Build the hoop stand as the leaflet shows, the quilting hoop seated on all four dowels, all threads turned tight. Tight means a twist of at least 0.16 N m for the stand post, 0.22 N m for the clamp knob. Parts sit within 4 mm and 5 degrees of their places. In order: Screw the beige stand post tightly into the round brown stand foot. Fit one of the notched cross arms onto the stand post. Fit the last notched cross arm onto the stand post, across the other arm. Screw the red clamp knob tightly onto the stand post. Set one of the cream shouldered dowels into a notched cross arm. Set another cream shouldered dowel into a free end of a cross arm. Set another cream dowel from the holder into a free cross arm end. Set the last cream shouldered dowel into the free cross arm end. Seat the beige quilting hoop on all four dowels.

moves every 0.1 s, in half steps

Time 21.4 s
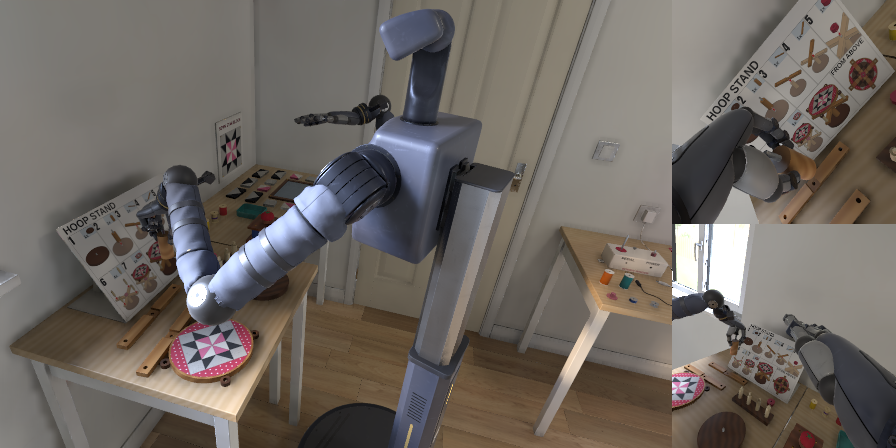C528 R497593542461580454411455497028t555604574i526640601m504653602r482645597l460621588e575635555 L400642474499600500585501448026t515475624i524434625m506433625r490457556l478458551e452625394

R476606480519492498500t500499500e528540444 L597500552499510498500
R476606480519490498500t499500500e527534447 L594500551501510497500
R476608480518490496500e526528449 L595500553501510497500
R478606479518492496500e529524450 L595500553500510500500
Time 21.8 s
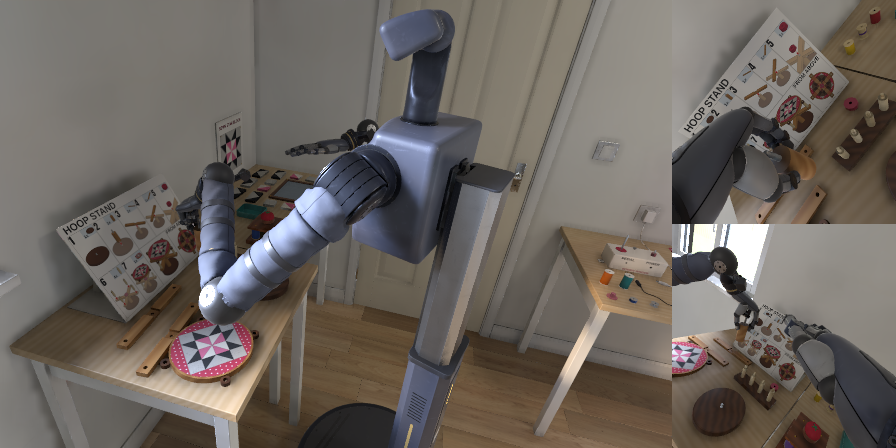C528 R492617538466586462410458485028t555604574i526640601m504653602r482645597l460621588e581642543 L420642485500600500581500442026t515475624i524434625m506433625r490457556l478458551e455630400

R482606479517492499500e530520450 L597500552500510500500
R490608478517492499500t501500500e535518450 L597500552500510500500
R499610478516492497500e539514450 L597502552499510498500
R510608478514492498500 L594510551499512498500
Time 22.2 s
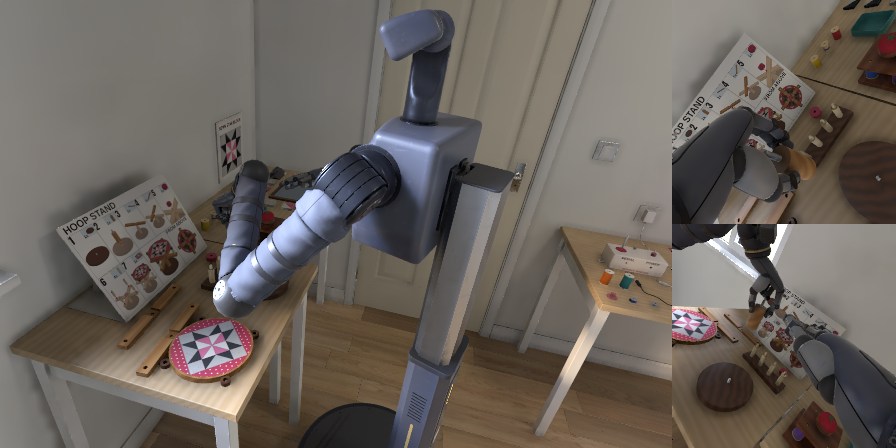C528 R490640534470591471411462475028t556604574i526640601m504653602r482645597l460621588e588646533 L441642496500600500577500436026t515475624i524434625m506433625r490457556l478458551e459635410

R516608478513494499500 L588524547500512500500
R521608478513494499500 L571556537500512500500
R523606477513494499500e543502453 L548582525502512499500
R522606475512494497500e535500454 L523600512501512497500
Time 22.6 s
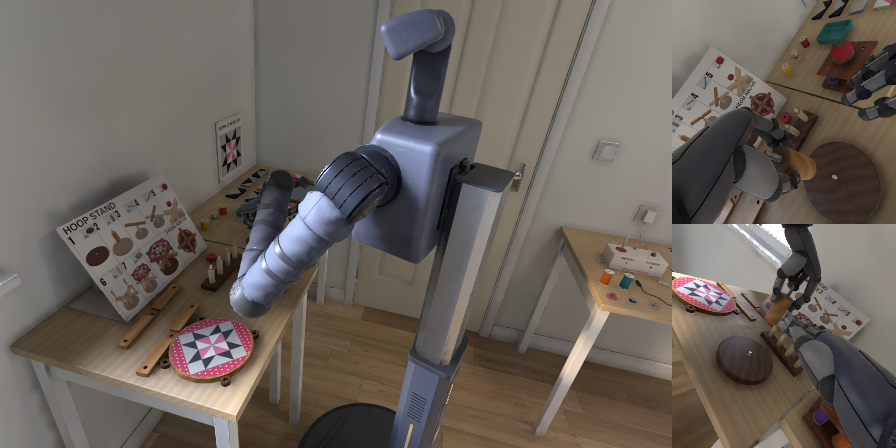C528 R494661530472593477412466468028t556604574i526640601m504653602r482645597l460621588e598647523 L455650503500600500572500430026t515475624i524434625m506433625r490457556l478458551e466640414

R522606475512494497500e531498460 L505604502500510500500
R523608477513494499500e527496467 L499594498500508500500
R524606479511494500500e521498469 L499576498500508500500
R521592482510496498500 L500542500
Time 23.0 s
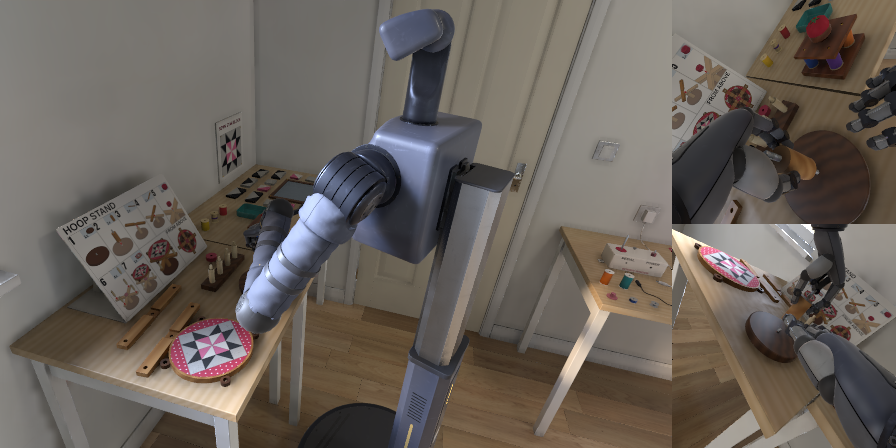C528 R499686524474595484413470460028t556604574i526640601m504653602r482645597l460621588e604646515 L457672504500600500566500425026t515475624i524434625m506433625r490457556l478458551e471642407

R516574487508496499500 L500516500
R510544489
hold
R500500500 L499498498
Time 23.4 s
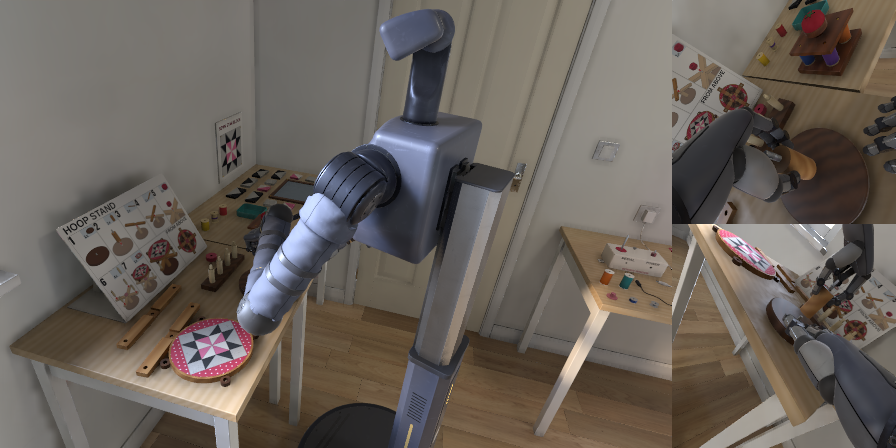C528 R502697522475596487414472458028t556604574i526640601m504653602r482645597l460621588e605646513 L457674504500600500566500425026t515475624i524434625m506433625r490457556l478458551e471642406

hold
hold
Lt500480494
R489506494 L500504500
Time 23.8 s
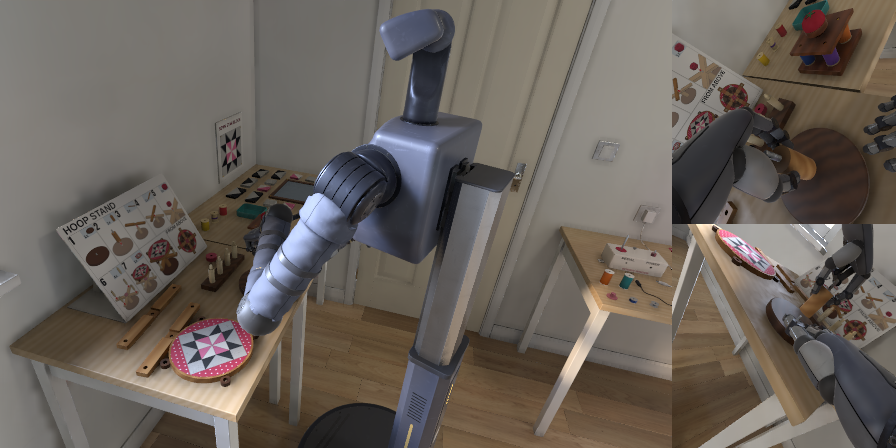C528 R501697522475596487414472458028t556604574i526640601m504653602r482645597l460621588e605646513 L457674504500600500566500425026t514475624i524434625m506433625r490457556l478458551e471642406

R469518485 L499514498
R455526478 L499522498
R455528478 L497522499
R466526482 L500516500
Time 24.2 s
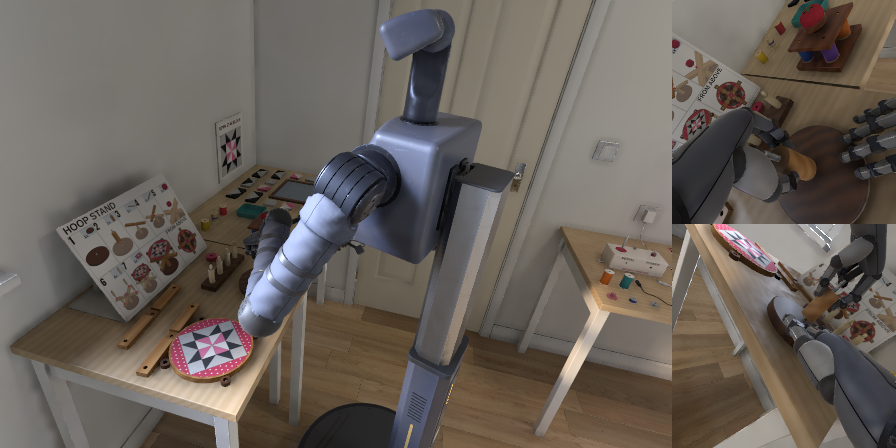C528 R493702518475596487414472458028t556604574i526640601m504653602r482645597l460621588e598649511 L456677504500600500566500425026t513475624i523435625m506433625r490457556l478458551e472643405

R483522492 L502512499
R495520498
R499520503
R499518503 Lt503479495
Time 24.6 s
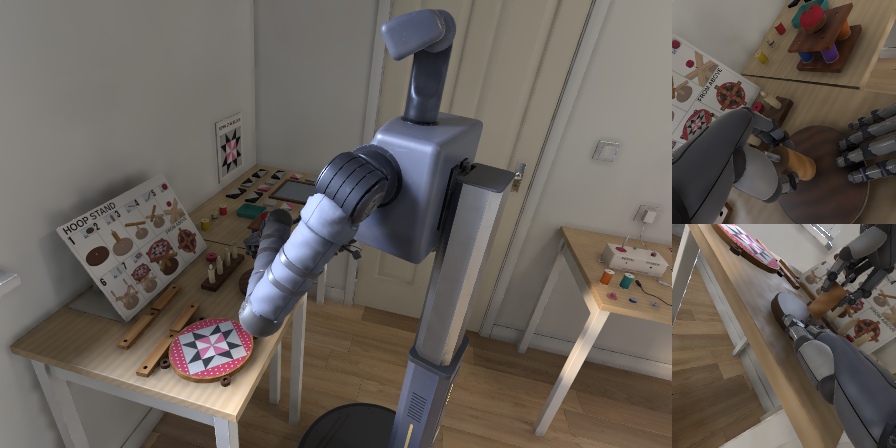C528 R492706517475596487414472458029t556604574i527642599m504653601r482645597l460621588e595650511 L457677504500600500566501425026t513475624i523435625m506433625r490457556l478458551e472643405

R500512500i500502497m500499501
Rm500499502
Ri500501498
Ri501501498
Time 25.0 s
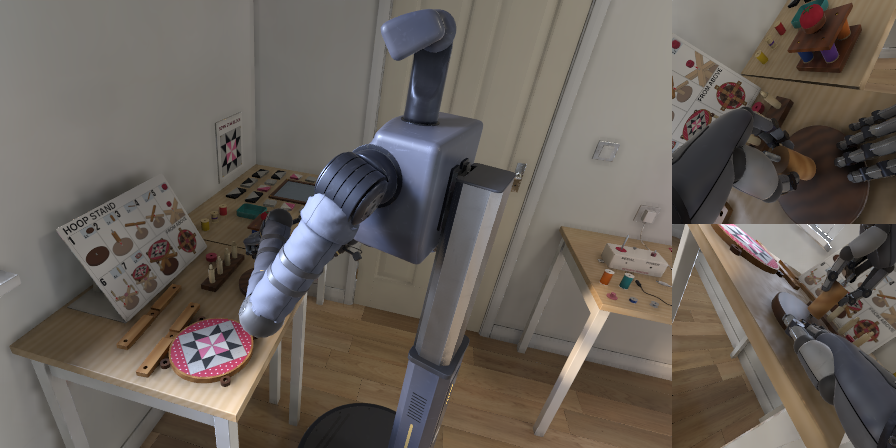C528 R491706517473595487414470458031t556604574i526643597m504655600r482645597l460621588e595650511 L457677504500600500566501425026t513475624i523435625m506433625r490457556l478458551e472643405

Ri501501497m500498503r501500501 L499506498
Ri501501497 L501496497
Ri500500497m500497503 L499492498
Ri500500497m500495505r500497503 L498492501
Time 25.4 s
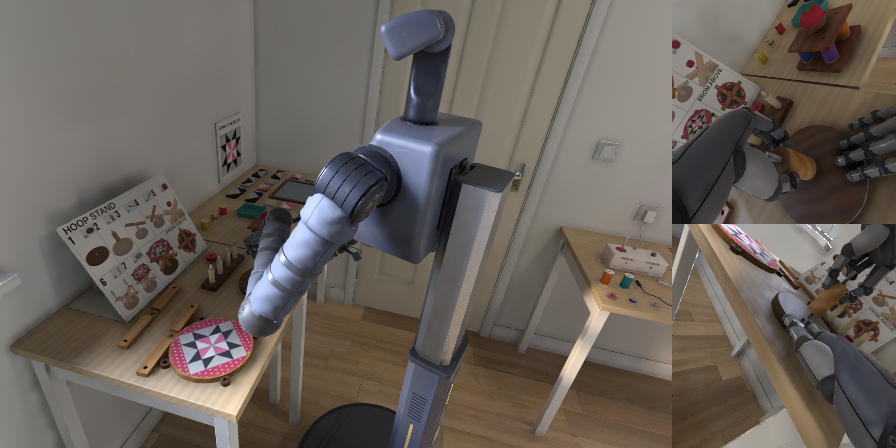C528 R491707517473595487414470458031t556604574i527645596m505655600r483646597l460621587e595650511 L457677504500600500566500425026t514475625i523435625m506433625r490457556l478458551e472643405

Rm500496504r500496504
Ri500499500r500497502 L500498500
Ri500499502r500499500
Ri500500502m500496504 L500506500
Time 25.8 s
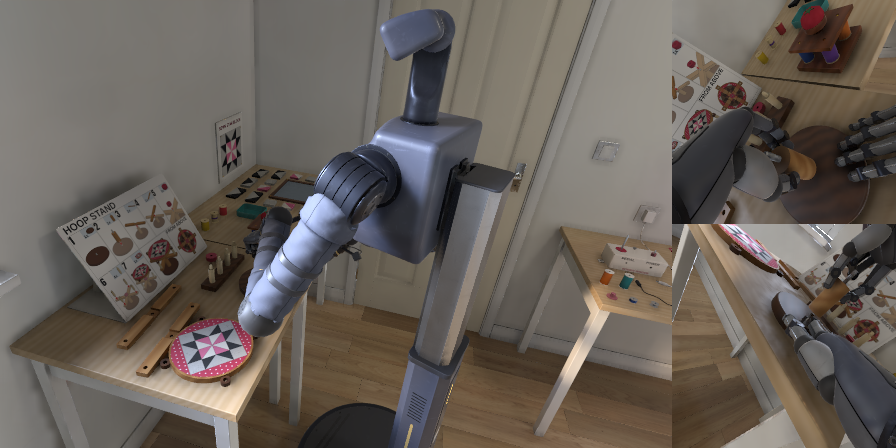C528 R491707517474596487414471458030t556604574i527643595m504655600r483645597l460621587e595650511 L457676504500600500566500425026t514475625i523435625m506433625r490457556l478458551e472643406

Ri500499503m500496505r500498502 L501516502t503479494
Ri500499502r500498502 L501520502
Rm500495506
Ri500499502r500499502
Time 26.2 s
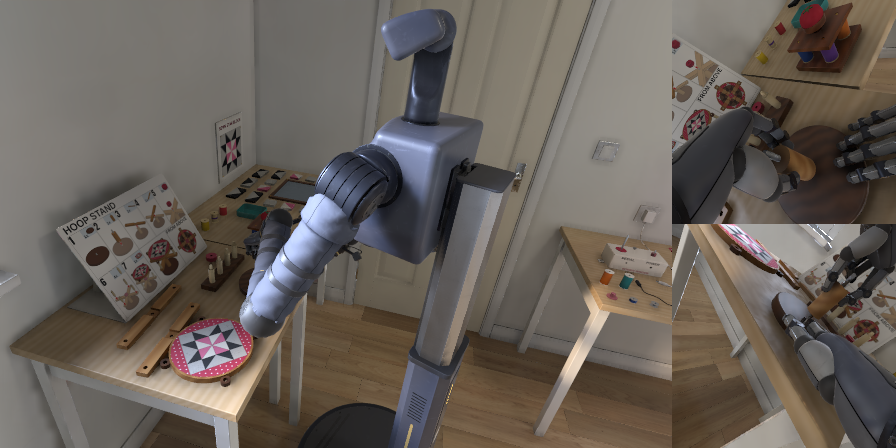C528 R491706517473596487414471458030t556604574i527643596m504654601r482644597l460622587e595650511 L457678504500600500566501425026t514475624i523435625m506433625r490457556l478458551e472643406

Rl500500499
Ri500499501
R501506502502500495500m500495506r500500501 L500506500
Rl500500499 L499496498
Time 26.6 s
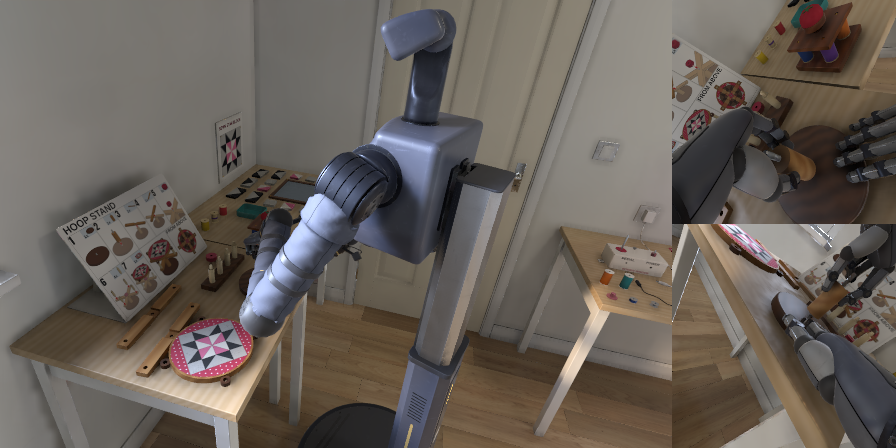C528 R491706517474596487414471458030t556604574i527644596m504655601r482646597l461620589e595650511 L457677504500600500566500425026t515475625i523435625m506433625r490457556l478458551e472643406

Rl499503496 L500492500
R503506501m500494506
Ri499499502e497502493 L500496500
Rl500503496
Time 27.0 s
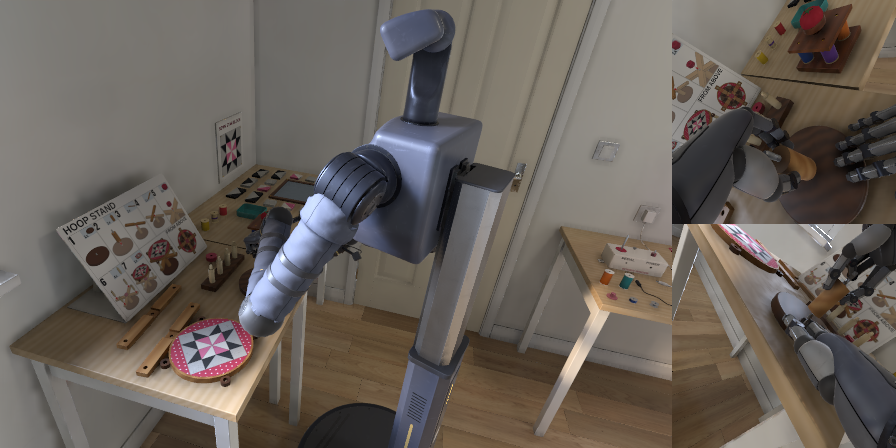C528 R491706517474596487414471458030t556604574i527644597m505654601r482645598l460620589e595650510 L457676504500600500566500425026t515475625i523435625m506433625r490457556l478458551e472643406

Rm500494506
Ri499500500
Ri500500499r499499500 L499506503
Rr499500499 L499516503
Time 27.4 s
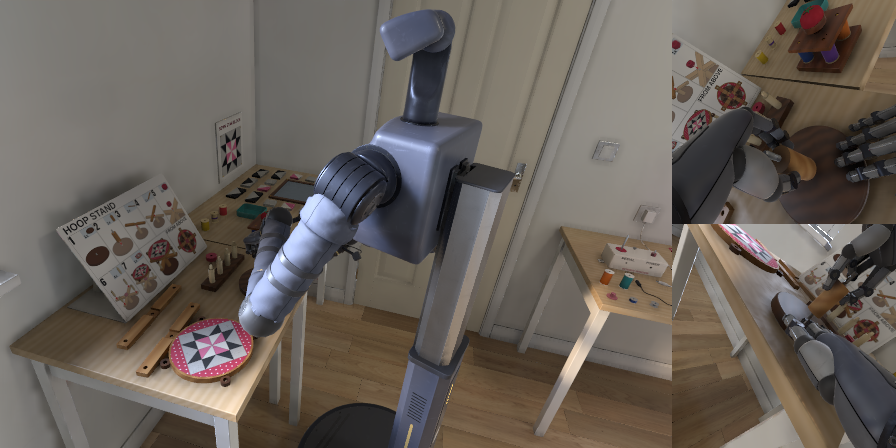C528 R491706517474596487414471458030t556604574i526644596m505654601r482645598l461620588e595650510 L457677504500600500566500425026t515475625i523435625m506433625r490457556l478458551e472643406

Ri500499501m500493507r500499500 L499518503e499498498
Rr500500498 L501514502
Rm500493507
Rm500494507r500501497 L500512500
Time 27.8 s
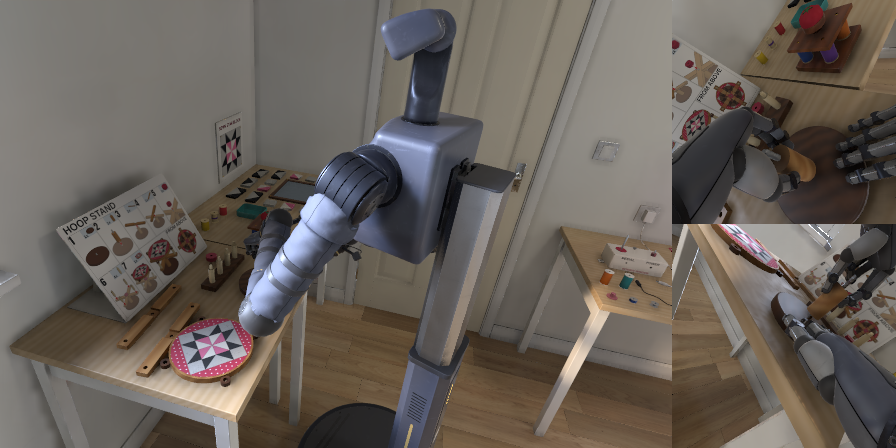C528 R491706517473596488414471458030t556604574i526643597m504653602r482644599l461621588e595650510 L457678505500600500566500425026t515475624i523435625m506433625r490457556l478458551e472642406

Rr500501497
Rm500493508r500502496 L500506500
Ri501500500m500494507r500502495 L499496498
Rr500503494 L500492500
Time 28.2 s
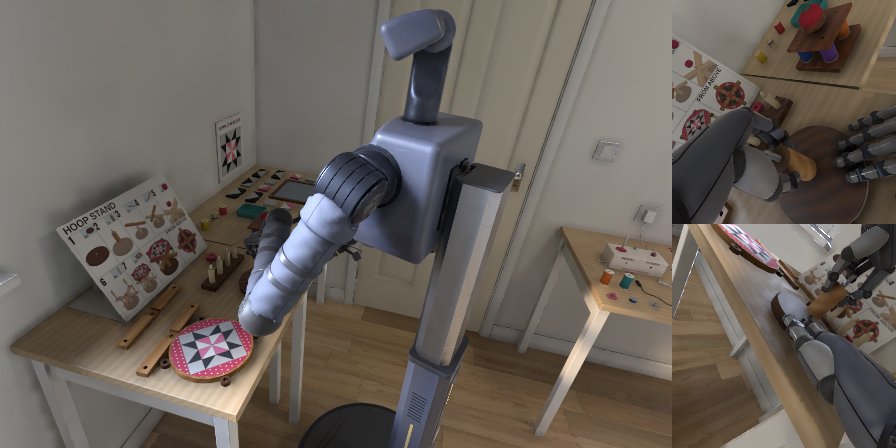C528 R491706517473596487414471458030t556604574i527643597m504654602r482646597l461621588e595650510 L457677504500600500566500425026t515475625i523435625m506433625r490457556l478458551e472643406

Rm500493507r500503495 L498492501
Rr500500501
Rm499494507r500498504
Rm499493507
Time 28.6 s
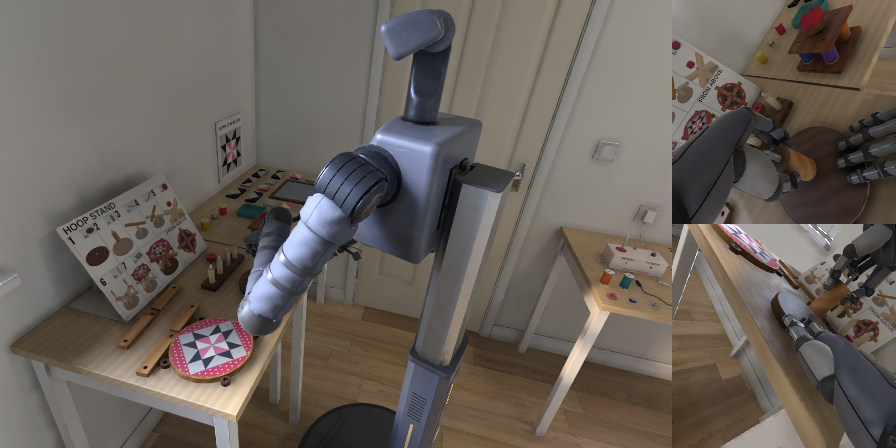C528 R491706517474596487414471458030t556604574i527644596m505654601r482646596l461621588e595650510 L457676504500600500566500425026t515475625i523435625m506433625r490457556l478458551e471642406

L498506501
Ri499500500 L496518502
L496520502
Rm499493508
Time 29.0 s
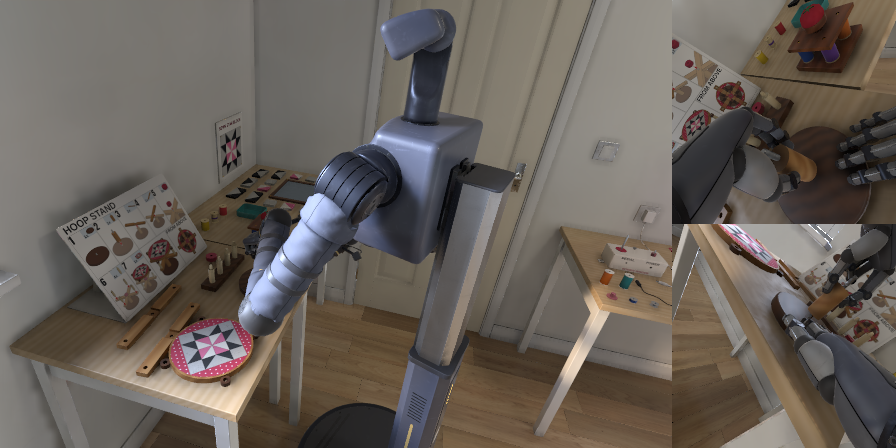C528 R491706517474596487414471458030t556604574i526644596m504654601r482645597l461621588e595650510 L456678505500600500566500425026t515475624i523435625m506433625r490457556l478458551e472642406

hold
Rm500492508 L500512500
Ri501499501
L499506498
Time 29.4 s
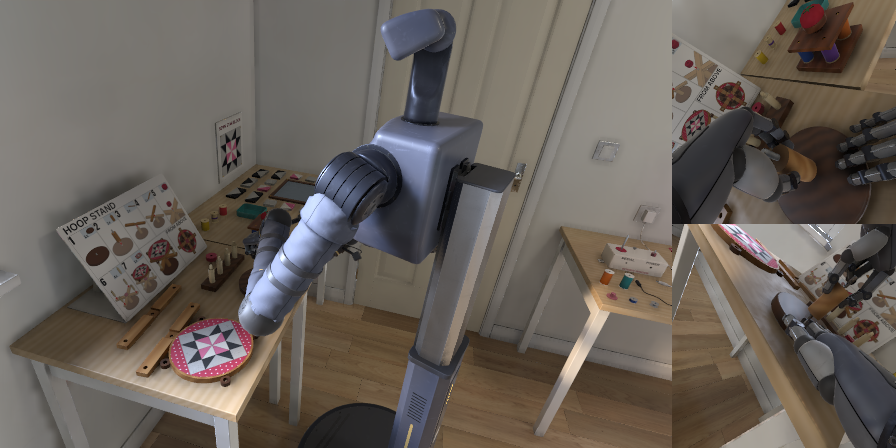C528 R491706517474596487414471458030t556604574i527644597m504654601r482645597l461621588e595650510 L456678505500600500566500425026t515475624i523435625m506433625r490457556l478458551e472642406

Rm500492508 L499496498
L500492500
Rm500492509
hold
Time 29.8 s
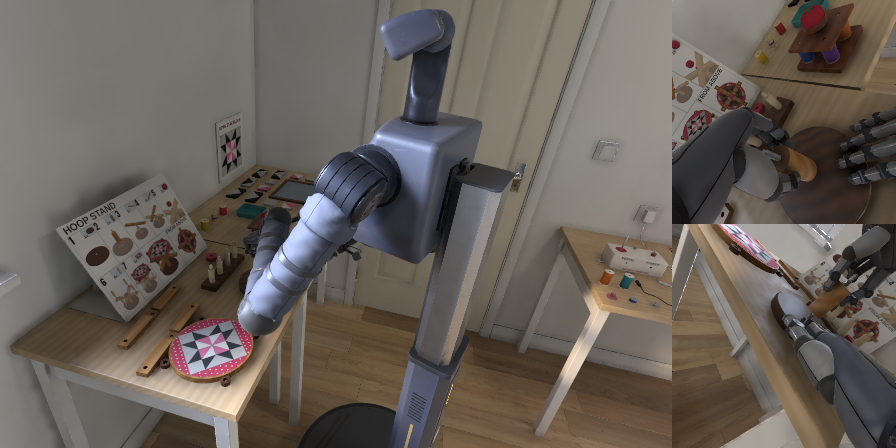C528 R491706517473596487414471458030t556604574i527643597m505654601r482645597l461621588e595650510 L456677505500600500566500425026t515475625i523435625m506433625r490457556l478458551e471642406

L500498500
Ri499500500
L500506500
L499516498
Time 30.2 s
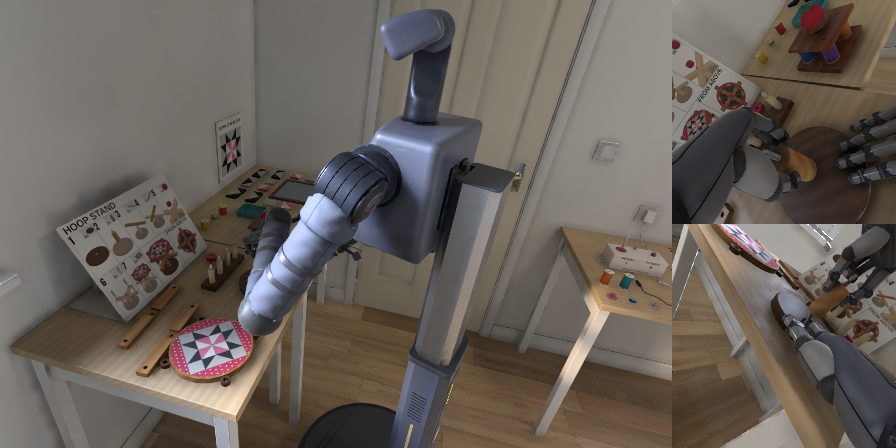C528 R491706517473596487414471458030t556604574i526643597m505654602r482645597l461621588e595650510 L456677504500600500566500425026t515475625i523435625m506433625r490457556l478458551e472642406

L499518498
hold
Rm500492508
Ri501500500
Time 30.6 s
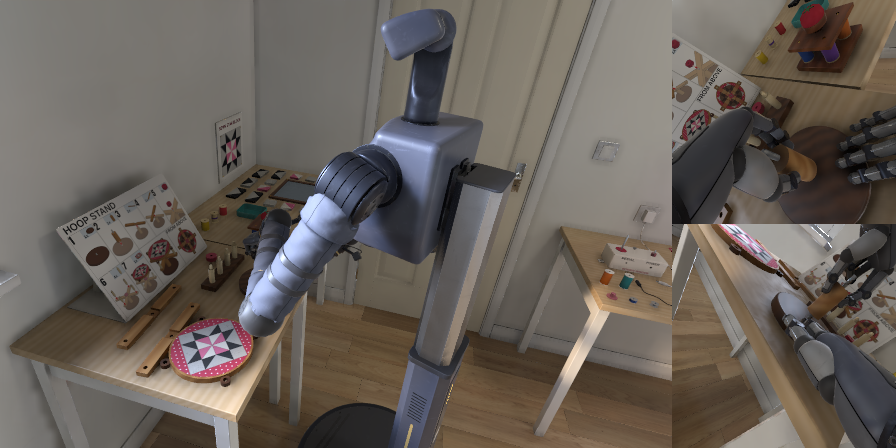C528 R491706517474596487414471458030t556604574i526643597m504654602r482645597l461621588e595650510 L456678504500600501566501425026t515475625i523435625m506433625r490457556l478458551e472643406

hold
L501506497
L501496497
L500492500
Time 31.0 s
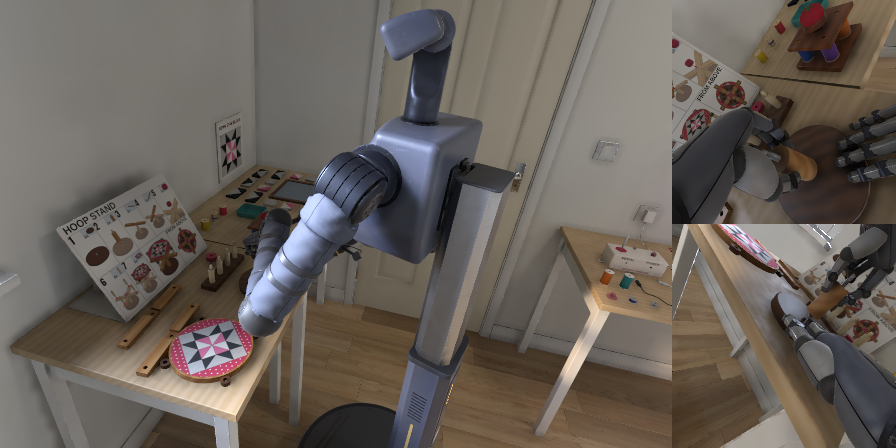C528 R491706517473596487414471458030t556604574i527644597m505654602r482645597l461621588e595650510 L456677504500600500566500425026t515475625i523435625m506433625r490457556l478458551e472643406

hold
hold
L500498500
hold
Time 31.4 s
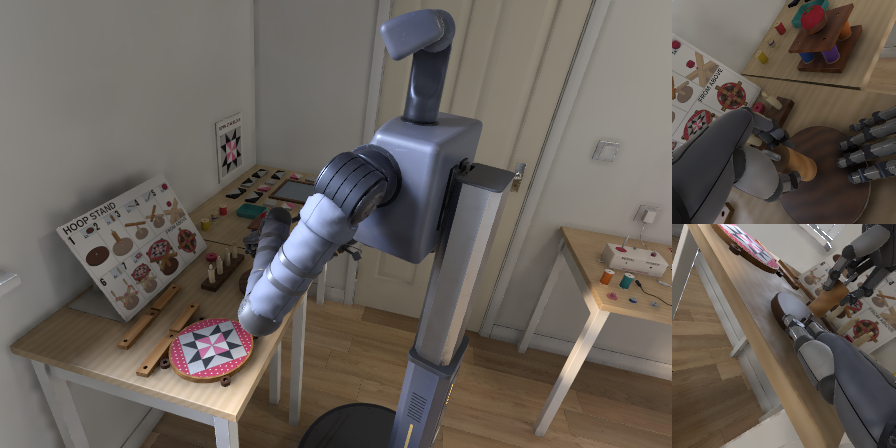C528 R491706517473596487414471458030t556604574i527644597m505654602r482645597l461621588e595650510 L456677504500600500566500425026t515475625i523435625m506433625r490457556l478458551e472643406

Rm499491508 L502500499502500504500
L508500499505500511500
L510500498506500513500t501478493i498510497m501510496
Rm499492509 L506498499
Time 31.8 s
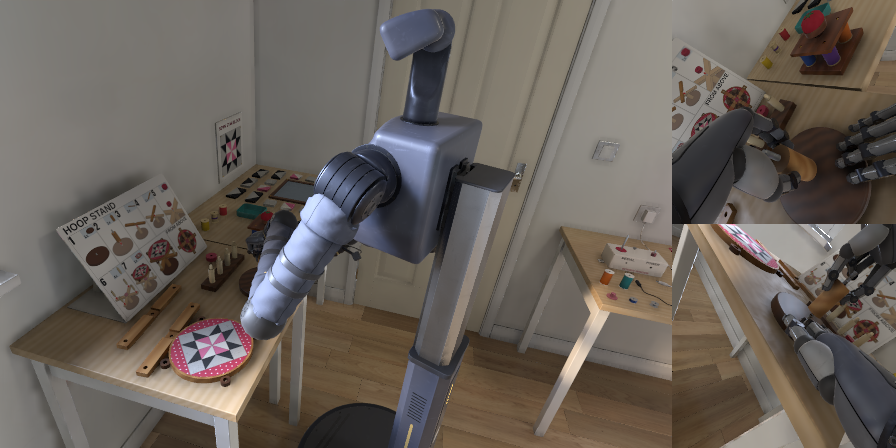C528 R491706517474596487414471458030t556604574i527644597m504653601r482645597l461621588e595650510 L457677504494600502566506425026t515475625i523434625m506433625r490457556l478458551e473643404

Rm499492508
Rm500492509
Rm500491509
Rm500491510
L498502501
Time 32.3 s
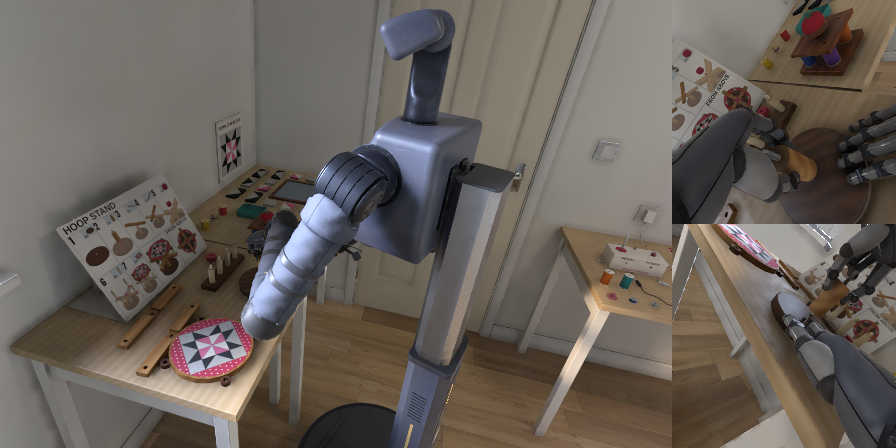C528 R491706517473596487414471458030t556604574i527644596m504653602r482645597l461621588e595650510 L458676504493600503566506425026t515475624i523434625m507433625r490457556l478458551e474643404

L498506501
L498510501
Rm499492508 L500510500
L501510502
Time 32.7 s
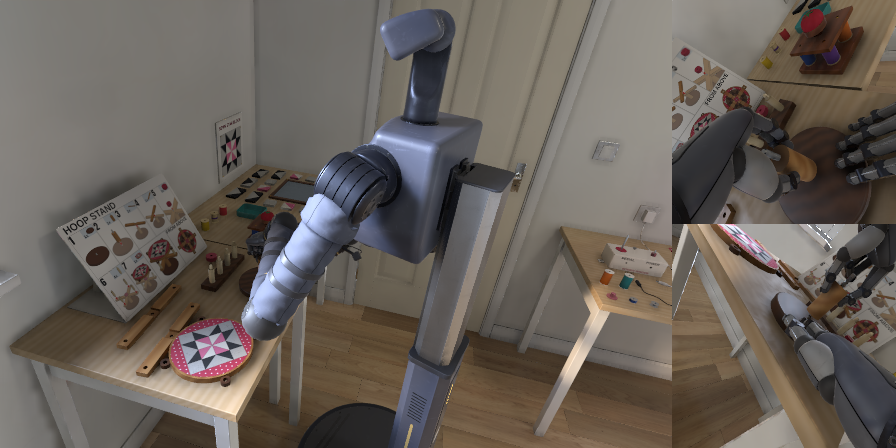C528 R491706517473596487414470458030t556604574i527644596m505653602r482645597l461621588e595650510 L457678504493600503566507425026t514475624i523434625m507433625r490457556l478458551e474643404

L500510500
L500510500
hold
Rm500491509
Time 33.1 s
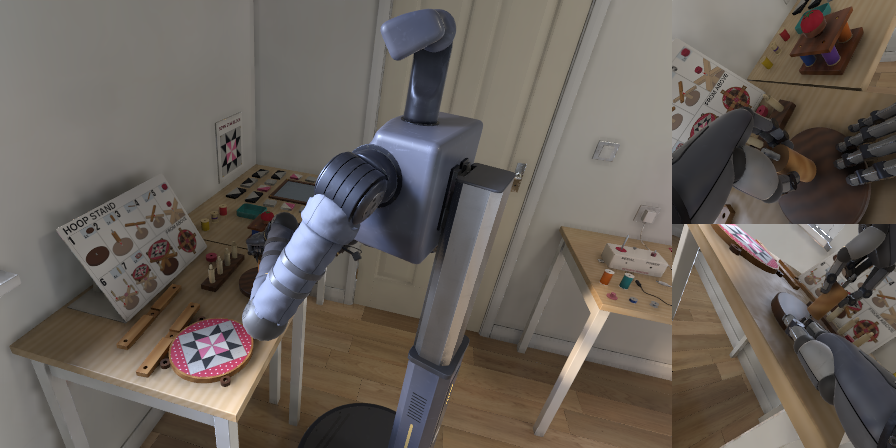C528 R491706517473596487414471458030t556604574i527644596m504653602r482645597l461621588e595650510 L457678504493600503566507425026t514475624i523434625m507433625r490457556l478458551e474644404

hold
L499506498t503479494
L499498498
L500494500
Rm500491508 L501492502
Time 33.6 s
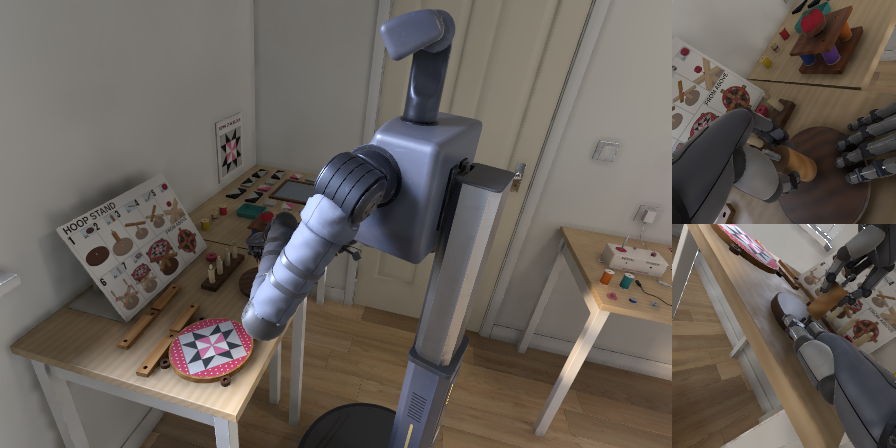C528 R491706517473596487414470458030t556604574i527644596m504653602r482645597l461621588e595650510 L457677504494600503566506425026t515475624i523434625m507433625r490457556l478458551e474644404

hold
L500500500
Rm500490510 L500504500
L500506500
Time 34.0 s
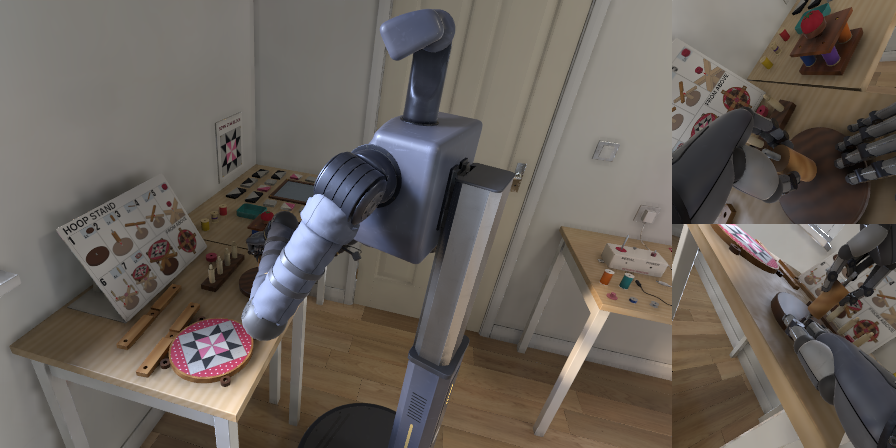C528 R491706517474596487414471458030t556604574i527644596m504653601r482645597l461621587e595650510 L458677504493600503566506425026t515475624i523434625m507433625r490457556l478458551e474644404

L500506500
L500506500
L500506500e496498500
hold
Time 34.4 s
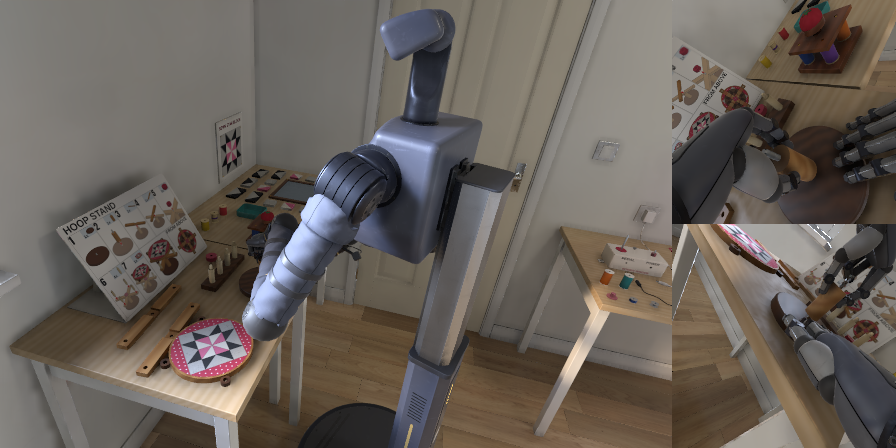C528 R491706517473596487414471458030t556604574i527644596m505653602r482645597l461621587e595650510 L458679504493600503566506425026t515475624i523434625m507433625r490457556l478458551e474644404

hold
Rm499491510
hold
Lt502480495i498509498m499509497
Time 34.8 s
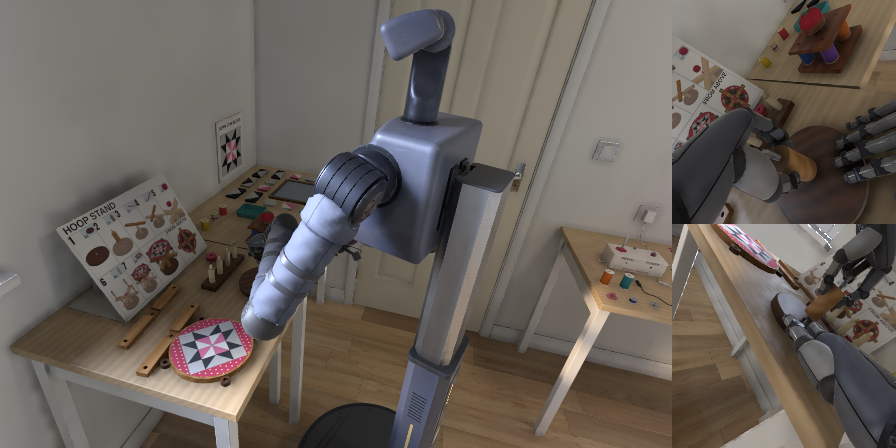C528 R491706517473596487414470458030t556604574i527644596m504653602r482645597l461621587e595650510 L458679504493600503566506425026t515475624i523434625m507433625r490457556l478458551e474643404

L498504501t502481495
Rm500492509 L498506501t502482495i499508498
L498508501t502483496
Rm500490510 L500506500500512500500m500508497
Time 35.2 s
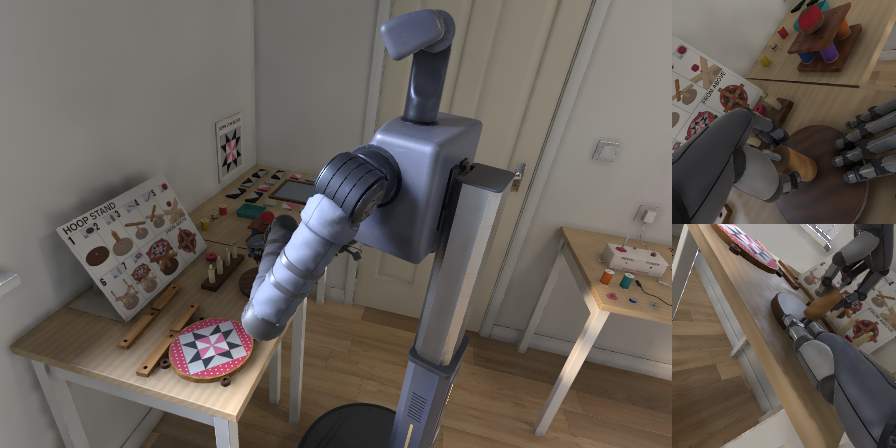C528 R491706517473596487414470458030t556604574i527644596m505654602r482645597l461621587e595650510 L458680504494600503565506425026t515475624i523434625m506433625r490457556l478458551e474644404

Rm499487512 L500502500500534500500
Rm499491508 L498502501500562500500t501483496i499507498m500507498
Rm499491509l500500499 L498504501500588500500
Rm500492507 L500504500500598500500
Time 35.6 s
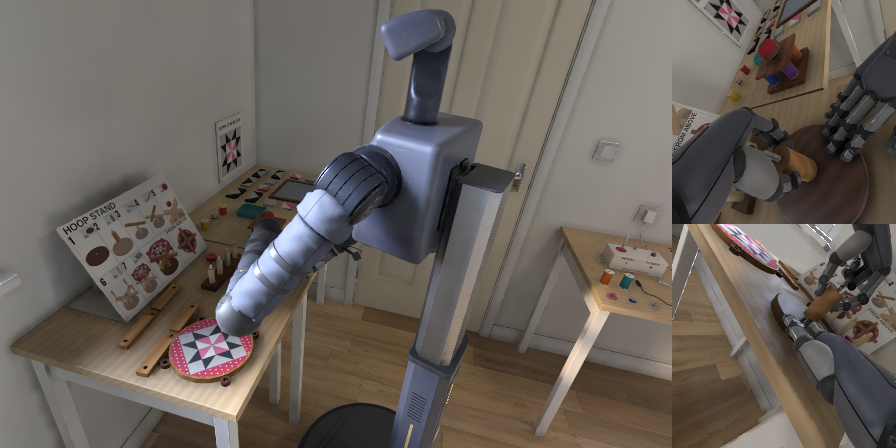C528 R491706517473596487414470458030t556604574i527644596m504653603r482645597l461620588e595650510 L458680504495600506520507402026t516476625i523434625m506433625r490457556l478458551e463636398

L497502499499592498500
Rm500492507l499503496 L497504499499586498500
Rm500492508 L497504499499586498500
Rl499503496 L496504500499586498500t499484496
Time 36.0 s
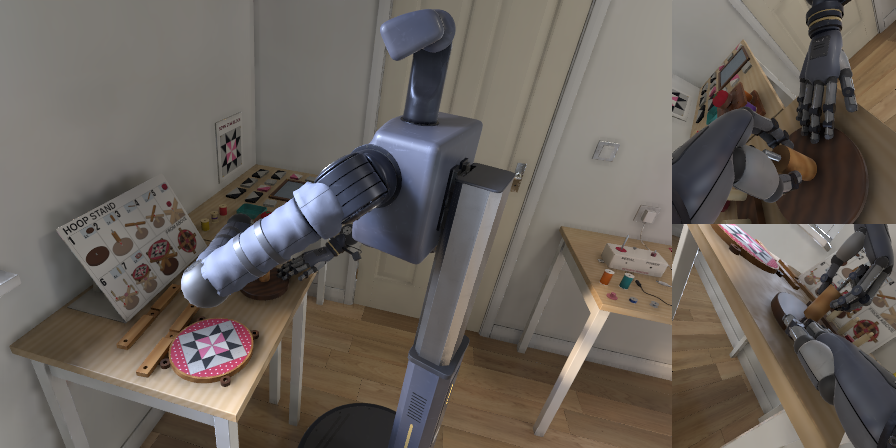C528 R491706517474596487414471458030t556604574i527644596m504653601r482645597l461620588e595650510 L458680504499600507458506409026t516475625i523434625m506433625r490457556l478458551e447621401

L496504502499588498500
L496502502499598498500
Rm500490510 L496502502500608500500
L499504503500612500500
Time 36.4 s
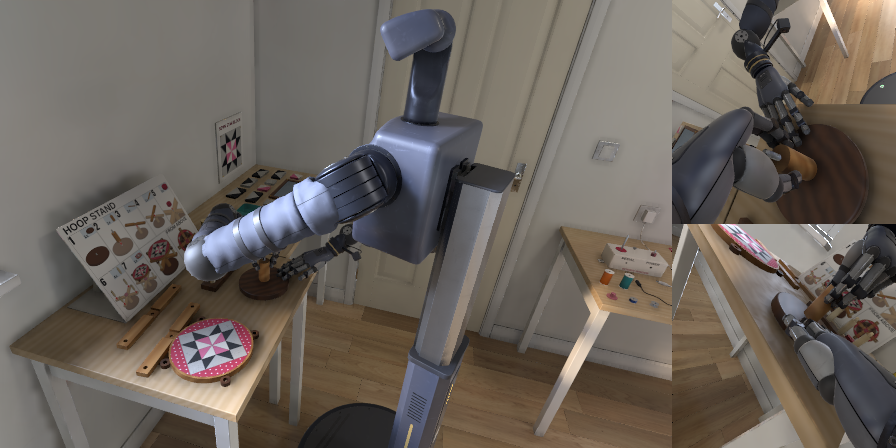C528 R491706517474596488414471458030t556604574i527644596m504653601r482645597l461620588e595650510 L458680504503600506413506450026t516475624i523434625m506433625r490457556l478458551e443617416

L499502503499612498500
Rm500490510 L499502503497612499500
Rm501490511 L500502504498612501500
L500502504498612501500
